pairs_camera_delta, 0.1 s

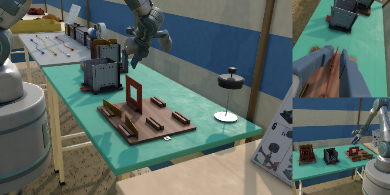R -58 -136 1219, -30 50 81, 88 -18 44, 22. Camera 1369, 3 -93 -37

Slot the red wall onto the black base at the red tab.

position x=+7 y=+25 z=-12 rotation rx=-0.4 ry=-0.1 rz=+0.0
